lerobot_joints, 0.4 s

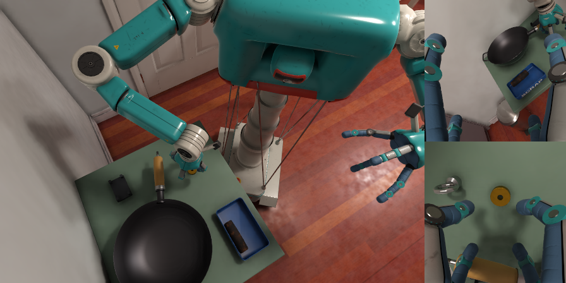R joints 66 57 -83 116 76 -82 84, 366 -251 79, -6 -13 -99, 98 -18 -4, 65, tips 0 -39 123, 39 0 123, 0 39 123, -39 0 123. L joints 25 42 3 138 80 -72 97, 394 159 371, 46 -82 -34, -84 -52 13, 126, tips 0 73 123, 73 0 123, 0 -73 123, -73 0 123. Torso joints 536. Camera 643 -123 881, -42 -7 -90, -20 98 1
{"right_j1.pos": 66.1, "right_j2.pos": 57.1, "right_j3.pos": -83.0, "right_j4.pos": 115.8, "right_j5.pos": 75.5, "right_j6.pos": -81.8, "right_j7.pos": 84.4, "right_grip.pos": 51, "right_thumb_x.pos": 0.0, "right_thumb_y.pos": -39.0, "right_thumb_z.pos": 122.6, "right_index_x.pos": 39.3, "right_index_y.pos": 0.0, "right_index_z.pos": 123.0, "right_middle_x.pos": 0.0, "right_middle_y.pos": 39.3, "right_middle_z.pos": 123.2, "right_ring_x.pos": -39.3, "right_ring_y.pos": 0.0, "right_ring_z.pos": 122.8, "left_j1.pos": 25.5, "left_j2.pos": 41.5, "left_j3.pos": 2.7, "left_j4.pos": 137.7, "left_j5.pos": 79.7, "left_j6.pos": -71.5, "left_j7.pos": 96.7, "left_grip.pos": 100, "left_thumb_x.pos": 0.0, "left_thumb_y.pos": 72.7, "left_thumb_z.pos": 123.1, "left_index_x.pos": 72.8, "left_index_y.pos": 0.0, "left_index_z.pos": 123.1, "left_middle_x.pos": 0.0, "left_middle_y.pos": -72.8, "left_middle_z.pos": 123.1, "left_ring_x.pos": -72.8, "left_ring_y.pos": 0.0, "left_ring_z.pos": 123.1, "t1.pos": 536.4}

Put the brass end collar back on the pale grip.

{"right_j1.pos": 59.9, "right_j2.pos": 59.4, "right_j3.pos": -80.8, "right_j4.pos": 118.1, "right_j5.pos": 70.4, "right_j6.pos": -74.2, "right_j7.pos": 97.3, "right_grip.pos": 52, "right_thumb_x.pos": 0.0, "right_thumb_y.pos": -38.8, "right_thumb_z.pos": 122.5, "right_index_x.pos": 39.5, "right_index_y.pos": 0.0, "right_index_z.pos": 122.8, "right_middle_x.pos": 0.0, "right_middle_y.pos": 39.2, "right_middle_z.pos": 123.3, "right_ring_x.pos": -39.7, "right_ring_y.pos": 0.0, "right_ring_z.pos": 122.7, "left_j1.pos": 25.5, "left_j2.pos": 41.5, "left_j3.pos": 2.7, "left_j4.pos": 137.7, "left_j5.pos": 79.7, "left_j6.pos": -71.5, "left_j7.pos": 96.7, "left_grip.pos": 100, "left_thumb_x.pos": 0.0, "left_thumb_y.pos": 72.7, "left_thumb_z.pos": 123.1, "left_index_x.pos": 72.8, "left_index_y.pos": 0.0, "left_index_z.pos": 123.1, "left_middle_x.pos": 0.0, "left_middle_y.pos": -72.8, "left_middle_z.pos": 123.1, "left_ring_x.pos": -72.8, "left_ring_y.pos": 0.0, "left_ring_z.pos": 123.1, "t1.pos": 536.4}
